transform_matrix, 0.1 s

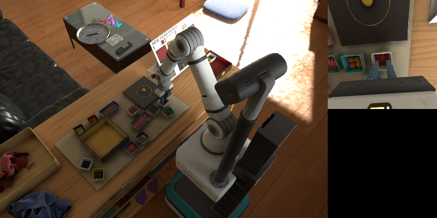R 485 -43 54, 1 0 -100, 4 -100 0, 21. Base. Camera -212 643 1308, 42 -41 -81, -70 -71 0
matrix: 0.999 0.044 0.007 0.485 0.044 -0.999 0.003 -0.043 0.007 -0.002 -1.000 0.054; gripper: 0.021
base: 0.000 0.000 0.000

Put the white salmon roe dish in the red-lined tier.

matrix: 0.999 0.044 0.008 0.485 0.044 -0.999 0.002 -0.043 0.008 -0.002 -1.000 0.050; gripper: 0.038
